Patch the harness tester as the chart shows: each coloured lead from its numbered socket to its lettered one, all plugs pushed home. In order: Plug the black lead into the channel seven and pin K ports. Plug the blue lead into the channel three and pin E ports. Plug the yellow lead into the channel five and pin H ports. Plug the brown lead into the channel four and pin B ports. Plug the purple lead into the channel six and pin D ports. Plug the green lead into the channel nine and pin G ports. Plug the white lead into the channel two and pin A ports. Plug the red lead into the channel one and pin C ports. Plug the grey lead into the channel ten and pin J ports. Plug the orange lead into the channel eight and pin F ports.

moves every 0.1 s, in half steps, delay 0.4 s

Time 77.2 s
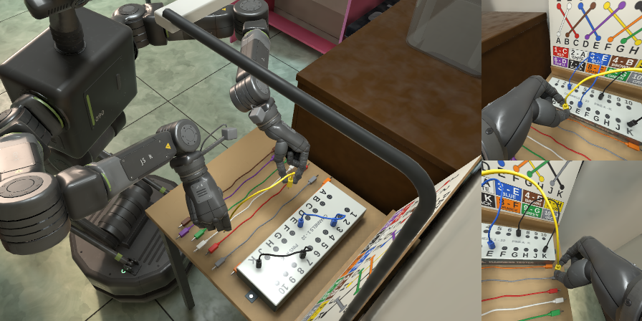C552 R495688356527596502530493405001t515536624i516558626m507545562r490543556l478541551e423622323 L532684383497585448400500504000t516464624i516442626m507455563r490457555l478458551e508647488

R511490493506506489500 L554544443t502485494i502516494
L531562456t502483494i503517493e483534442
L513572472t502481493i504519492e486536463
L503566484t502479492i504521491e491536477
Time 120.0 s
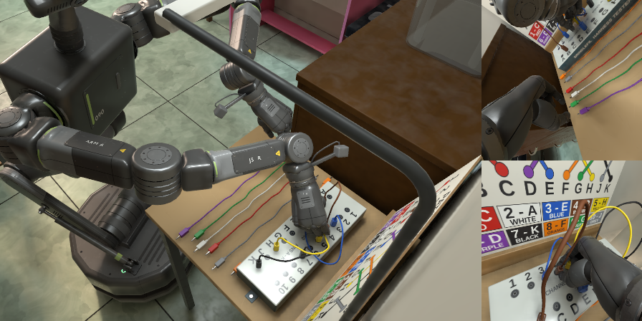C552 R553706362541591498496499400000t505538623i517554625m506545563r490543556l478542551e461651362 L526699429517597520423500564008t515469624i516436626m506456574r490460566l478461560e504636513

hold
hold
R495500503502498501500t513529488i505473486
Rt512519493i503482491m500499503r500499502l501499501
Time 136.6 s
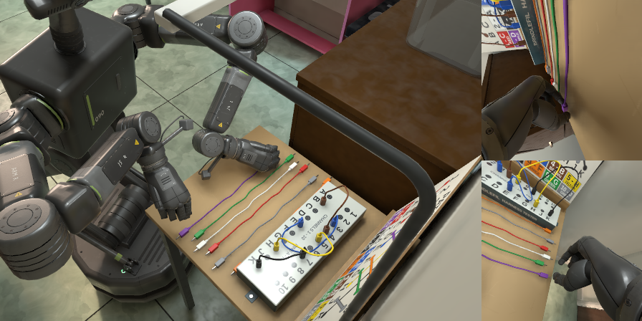C552 R466696368500600500557500418009t515530624i515564625m506544575r490541566l479539560e422632319 L524720430551553567423493564008t515469624i515436625m506456574r490460566l478461560e506646472

Lt500496500i501508499
Lt500495498
L499500504500500503500t501488496i502514495m500500498r500499498l501499498
L497490503495500506500t502481492i504521491m500500497r500500497
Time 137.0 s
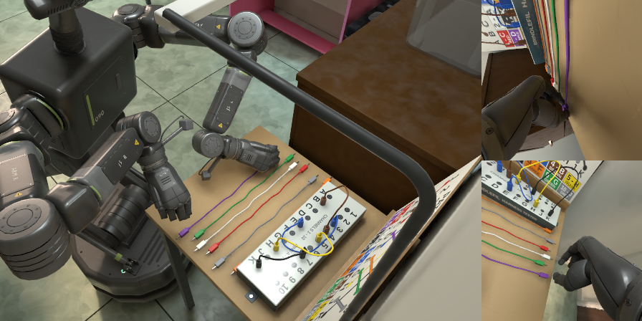C552 R466696368500600500557500418009t515530624i515564625m506544575r490541566l479539560e422632319 L524720430551553568423494563002t515465625i515439626m506456574r490460566l478461560e506646472

L495478503488500511500t502480492i504522490m500500497r500500497l501500497
L493466499478500518500t502483494i503518493m500500497r500500497l501500497
L492460501471498520500t502489497i501511496m500500497r500500497
L490466500467494522500t502491497i501509497m500500497r500500497l500500498
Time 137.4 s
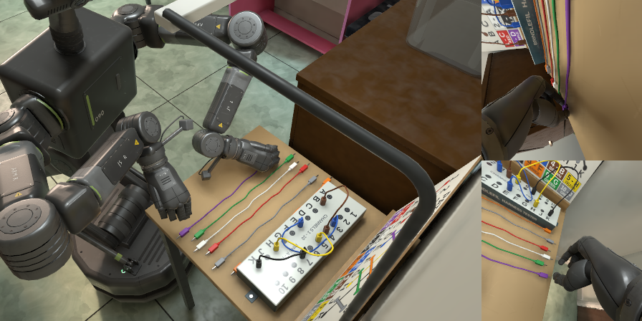C552 R466696368500600500557500418009t515530624i515564625m506544575r490541566l479539560e422632319 L524720430550554568423493563000t515464625i516442626m506456573r490460565l479461559e506646472

L490478500467492522500m500500497r500500497l500500498e502490561
L493484499465492521500m500500497l500500498e500496560
L494486498466492519500m500500497r500499497l500499498e501500562
R499502502496498505500 L493488499466492519500e499508561
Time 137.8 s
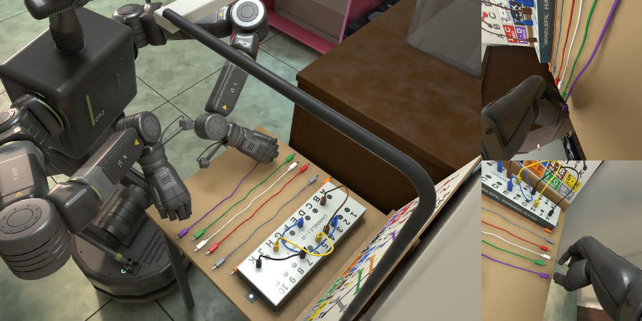C552 R466696369500600500557500418009t515530624i515564625m506544575r490541566l479539560e422632319 L522714430542570558423494564000t514464624i516442626m506456569r490460561l479460555e507642481

R500504503491496511500e517482517 L493486499465492521500t502490497m500500497l500499498e495508560
R502510504486496520500e535468533 L493488499464492519500r500499499
R502512507483494525500e546460542 L493488499465494518500
R502514507480492528500e546460551 L492490501466494519500
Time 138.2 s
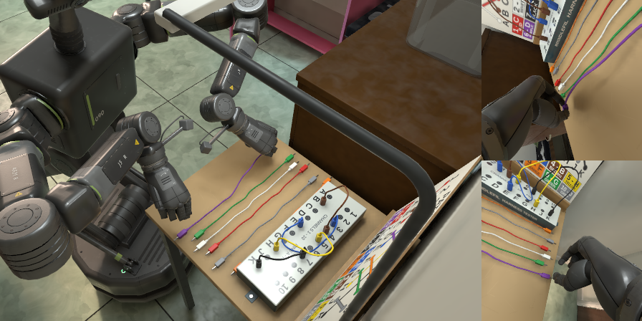C552 R466696369500600500557500418009t515530624i515564625m506544575r490541566l479539560e422632319 L520712428528587541420497560000t515464624i516442626m506456566r490460558l479460553e508641494

R503514505477492528500e550460559 L492490501465492521500m500499499r499499499l500499499
R503516505477494528500e550466562 L492490501465492521500
R503516505479494529500e550486559 L493488499465492521500
R502518504479492529500e546500551 L491490498466492519500
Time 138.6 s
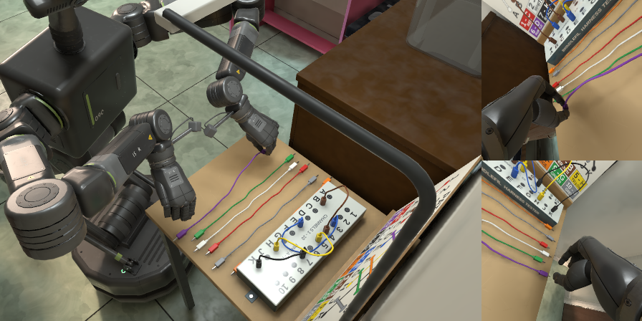C552 R466698369486598489560500420009t515530624i515564625m506544575r490541566l479539560e428627324 L518710427514597519417501556000t515464624i516442626m506456564r490459557l478459551e506643506

R502516504480492528500e544498557 L491488498466492519500
R499518504479492526500e544492564 L490492500466492519500
R501516506479492526500e542500563 L491490498464494519500
R499520504479492529500e541516554 L491492498464494519500
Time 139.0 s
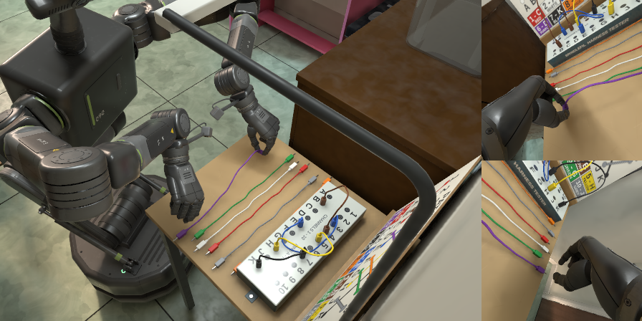C552 R467702369466590473564501423009t515530624i515564625m506544575r490541566l479539560e438621336 L516709426498600495414501551001t515464624i516442626m506455563r490458556l478458551e503647518

R500520503479494529500 L491494498466492519500
R502518501479494526500 L493492497473494514500
R500518503481492526500 L493496499480496512500
R499514502484494523500
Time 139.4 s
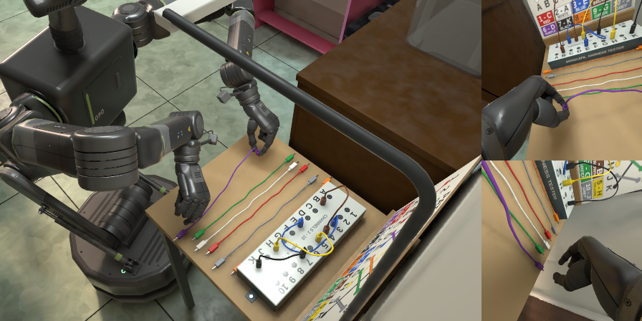C552 R467705370452577458568503427009t515530624i515564625m506544575r490541566l479539560e447620348 L514707425486594470411501546001t515464624i516442626m506455563r490458556l478458551e499651528

R499510502487496516500 L497496500496498502500
hold
hold
hold
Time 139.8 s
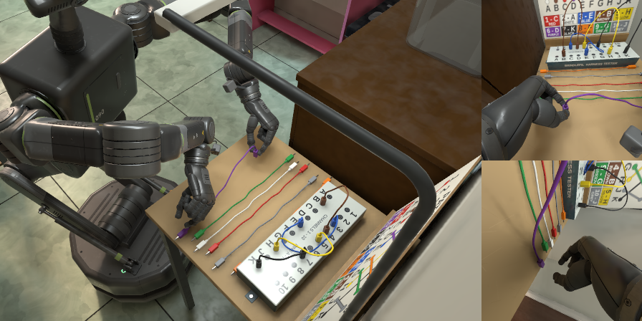C552 R467709370440559446571506429009t515530624i515564625m506544575r490541566l479539560e454626357 L513706424478586453410500543001t515464624i516442626m506455563r490458556l478458551e495655535

Lt503490497r500499500
hold
R497498497 L498498496
L497498495
hold
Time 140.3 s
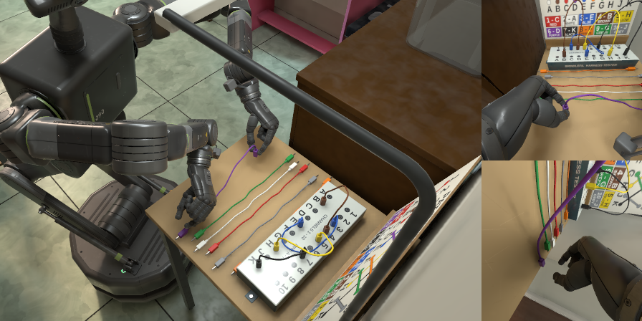C552 R467709370438554443571507430009t515530624i515564625m506544575r490541566l479539560e457628361 L513706424478585452409500542001t515464624i516442626m506455563r490458556l478458551e495655536

hold
L497498500
hold
R497514497500498500500
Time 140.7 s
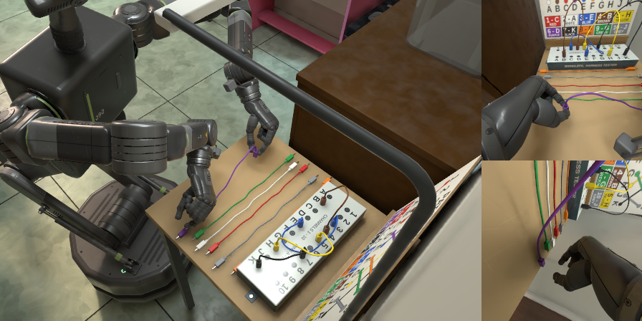C552 R467709370438554443571507430009t515530624i515564625m506544575r490541566l479539560e456628361 L513706424478585453409500542001t516464624i516442626m506455563r490457556l478458551e495655535

R494540495500496500500
R494552495
R495540496500498500500
R494524501500498500500
R491512505500496500500
R488508508500494500500e503514497
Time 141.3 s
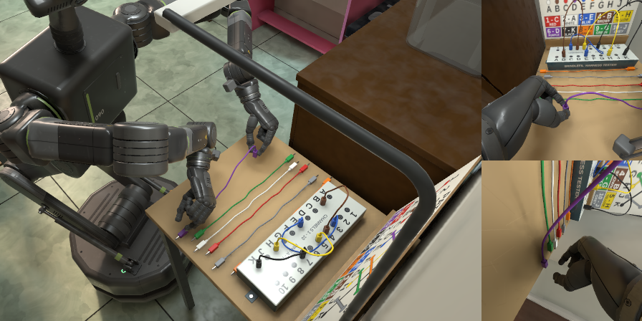C552 R466713369439554442572507431009t515530624i515564625m506544575r490541566l479539560e457631361 L513706424478585453409500542001t516464624i516442626m506455563r490457556l478458551e495655535

R489506507500494500500
R492504504500496500500
hold
R497500500
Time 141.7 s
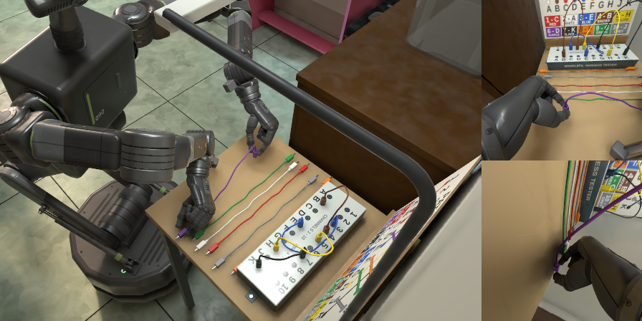C552 R466719370440553441573507432009t515530624i515563625m506544575r490541566l479539560e459636362 L513706424478585453409500542001t516464624i516442626m506455563r490457556l478458551e495655535

Ri500499500
hold
Rt500502500i500497500
Rt500504500i501495500
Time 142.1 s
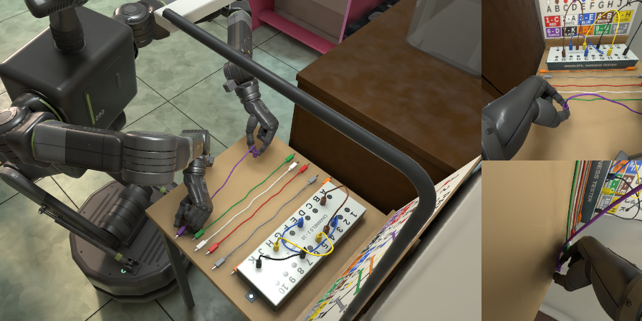C552 R464720371442553439575507435009t515530624i515564625m506544575r490541566l479539560e459637362 L513706424478585453409500542001t516464624i516442626m506455563r490457556l478458551e495655535

Rt500504500i501494500
Rt500504500i501493499 Lt501490497
R497502500503502500500t500504500i501492499
Rt500504500i501492499
Rt500502499i501494498
R496502499500500500500t501509496i502487495m500500497r500500498l500500498
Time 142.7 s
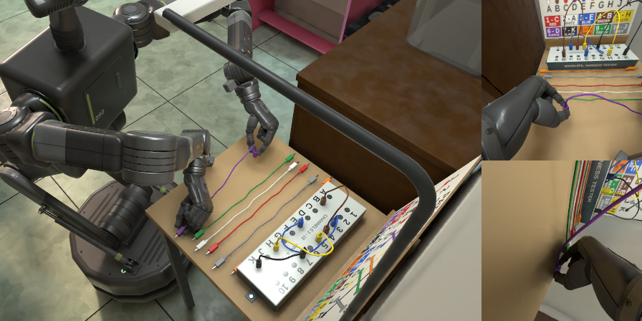C552 R465720371442553438575507435005t515533624i515562626m506544575r490541566l479539560e459637362 L513706424478585453409500542001t516464624i516442626m506455563r490457556l478458551e495655535

R496500499501500498500t502517494i504480492r500500497
R496490502507500495500t502519493i504479492m500500497l501500497
R497478503513500490500m500500497r500500497 L498496499
R503464503520502482500m500500497r500500497l501501498 L501492493500498500500
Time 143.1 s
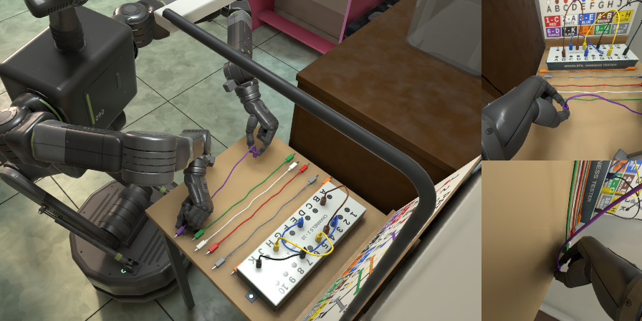C552 R465720371441554439575507434002t515535625i515560627m506544575r490541566l479539560e459637362 L513706424478585453409500542001t516464624i516442626m506455563r490457556l478458551e495655535

R510454500523504475500t502512496i499486494m500500497r500500497l500500498 L503488487500496500500
R521456494524510471500t503507498i498491496m500500497r500500497l500500498 L508482478500492500500
R530460486521514468500t504507498m500500497l500500498 L511478470500490500500
R535464479518516468500i501491497m500500497r500501497l500501498 L512476466501488498500
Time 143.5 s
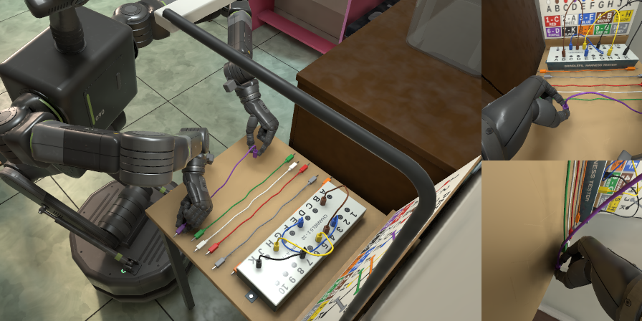C552 R465719371443558441575507434000t515537624i519558626m506544571r490541563l479539557e458635360 L513706424478585453409500542001t516464624i516442626m506455563r490457556l478458551e495655535

R536464478517516467500m500500497l500501498 L514476467501488498500
R536466481517516467500e464476465 L512474469500488500500
R534466481517516467500m500501498r499501498l500501498e467480468 L512474469500488500500
R534466481517516467500e467484468 L511474468500488500500
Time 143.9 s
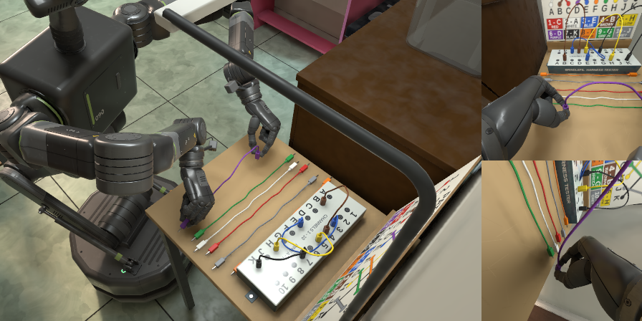C552 R469711371454576455572503431000t515536624i516558625m506544567r490540559l479540554e451627350 L515703420480585451408500538001t516464624i516442626m506455563r490457556l478458551e497655531

R535466479517516467500e467488468 L511476468500488500500
R535466479517516467500 L512474469498488499500
R534468481517516467500 L512476469501488498500e514484460
R534468481517516467500 L512476469501488498500e513482459
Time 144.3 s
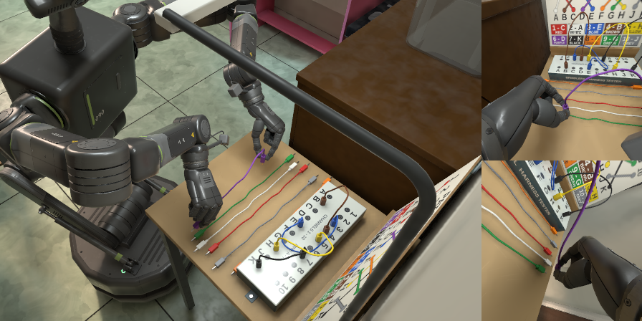C552 R477705367469590469563496423001t516536624i516558625m506545564r490541557l479541552e444622342 L518698413484585450405500530001t516464624i516442626m506455563r490457556l478458551e501653524

R534468481517516467500 L511474468500488500500
R534468481517516467500 L512476469500488500500
R532468482517516467500t500508497m500500499r500501500 L512476469500488500500
R532470482517516467500 L512476469500488500500
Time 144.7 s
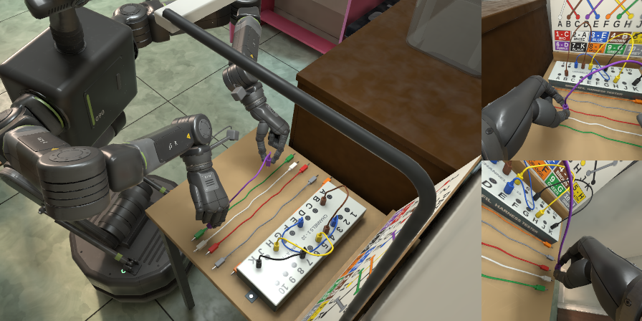C552 R486699364488598483552492415001t516536624i516558625m507545563r490542556l478542551e437620335 L521694407489585449402500522001t516464624i516442626m506455563r490457556l478458551e504651516

R534470481517516467500 L512474469498488499500
R535470482517516467500 L512474469500488497500t500490497
R534470484517516467500 L512474469501488498500
R532470482517516467500e481504485 L512476469500488500500
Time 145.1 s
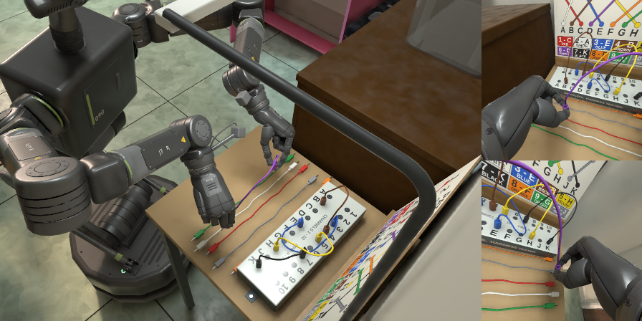C552 R494693360510599495540491409001t516536624i516558625m507545563r490542556l478542551e431620329 L524689400493585448401500513001t516464624i516442626m506455563r490457556l478458551e506649507

R531472484517516467500 L514476467500488500500e503484456
R526476487513512474500 L523482462500490500500e501486452
R519482492508508481500 L535490457500492500500e499492448
R509490495504504488500 L553508448e498506442
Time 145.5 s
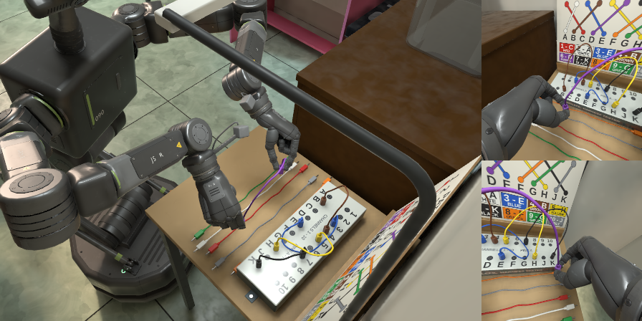C552 R502687357532595504527495404001t516536624i516558625m507545563r490543556l478542551e426622325 L527684393498585448400500505001t515464624i516442626m506455563r490457556l478458551e508646499

R503496500 L561524444498498499500i502511496e498518439
L552546452t501487496i502513496
L534562468t502485495i503515495
L518568484t502483494i503517494
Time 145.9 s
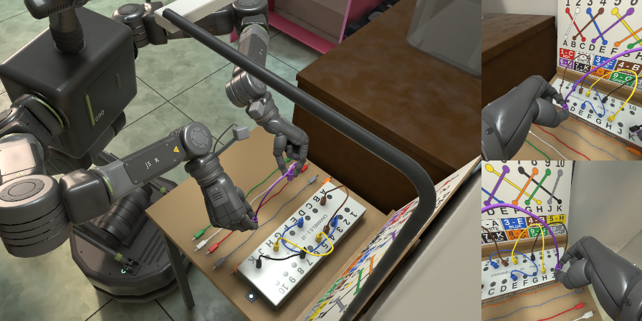C552 R509682354550586509518499402001t516536624i516558625m507545563r490543556l478542551e424623323 L532681385501585448400500498001t515464624i516442626m506455563r490457556l478458551e508644489

L509562492t502482493i503519492
L503544500t502484494i502517493
L500528503t502490497i501511496r500500499e499512494
L499512502t502491497i501509497
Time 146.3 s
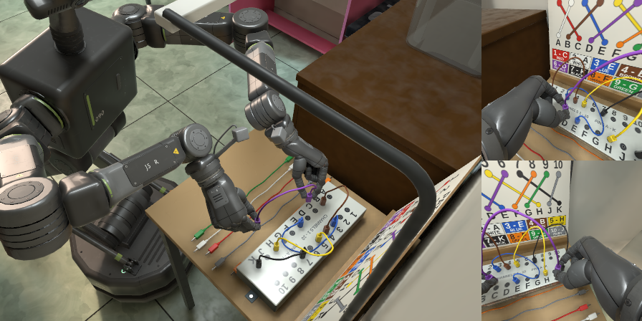C552 R509682353552585509518500402001t516536624i516558625m507545563r490543556l478542551e424623323 L543690375501585448400500497000t515464624i516442626m506455563r490457556l478458551e507649479

L499502502
hold
hold
hold
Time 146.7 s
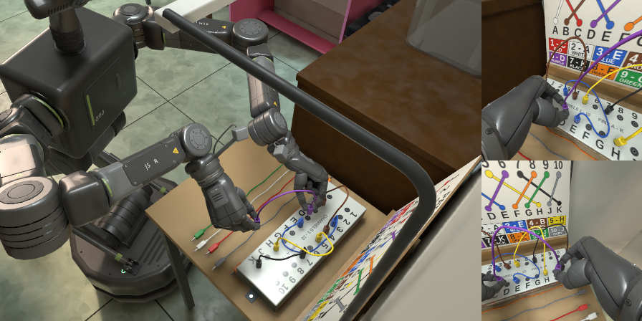C552 R509681354552585509518500402001t516536624i516558625m507545563r490543556l478542551e424623323 L544700374502585448400500497000t515464624i516442626m506455563r490457556l478458550e507655477

hold
hold
R499496504 L499496504
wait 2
L500498503
hold
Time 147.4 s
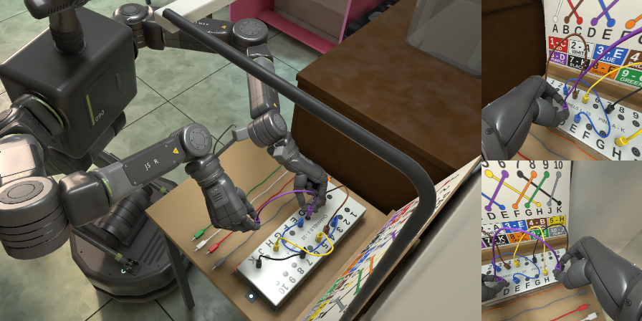C552 R509681354552585509518500402001t516536624i516558625m507545563r490543556l478542551e424623323 L544701374502585448400500497001t515464624i516442626m506455563r490457556l478458550e507655477

hold
L497502500
R497498503 L496504499
L496508499
L497508503
R499498502 L497508503
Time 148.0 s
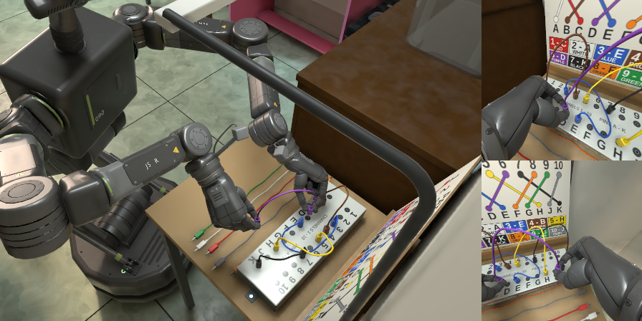C552 R509681354552585509518500402001t516536624i516558625m507545563r490543556l478542551e424623323 L545701374502585448400500497001t515464624i516442626m506455563r490457556l478458550e507655478

L499508502
hold
hold
Lt503489497i502512496
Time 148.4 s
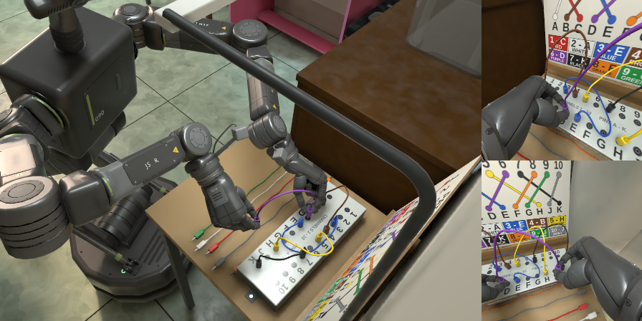C552 R509681354552585509518500402001t516536624i516558625m507545563r490543556l478542551e424623323 L544703374502585448400500497001t515464624i516442626m506455563r490457556l478458550e507656477

Lt503487496i502514495
Lt503485495i503516494
L499502502t503478491i504523490l500500501
Rt500508498 L497508503t503474489i505526488
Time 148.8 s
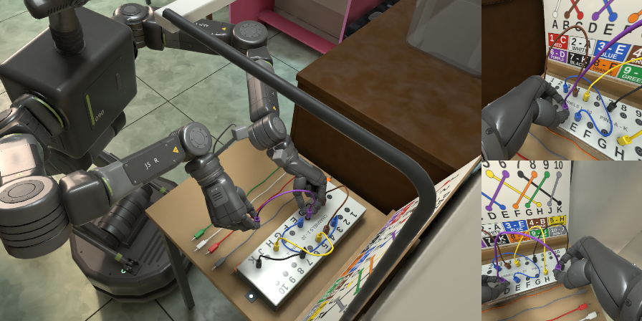C552 R509681354552585509518500402001t516536624i516558625m507545563r490543556l478542551e424623323 L544704374502585448400500497001t515464624i516442626m506455563r490457556l478458550e507656477

L497514503
L499516504i503527487
L500516503
L502518501
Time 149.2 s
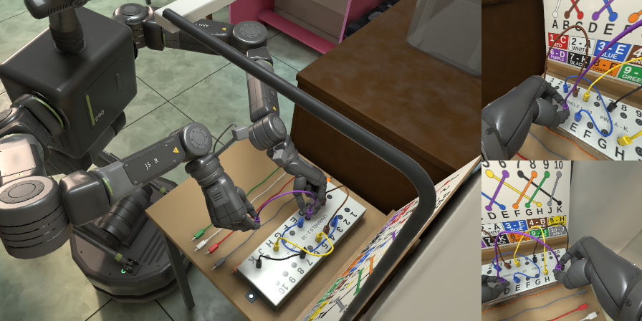C552 R509681354552585509518500402001t516536624i516558625m507545563r490543556l478542551e424623323 L544704374502585448400500497000t516463624i517442626m506455563r490457556l478458550e507657477

L501520498
L497520497
L496516499
L494516501
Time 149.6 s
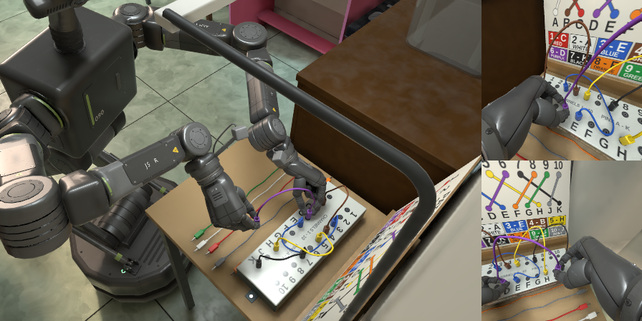C552 R509681354552585509518500402001t515536624i516558625m507545563r490543556l478542551e424623323 L544705374502585447400501497000t516463624i517442626m506455563r490457556l478458551e507658477

L495514503
L497510503
L497502503
L499496502
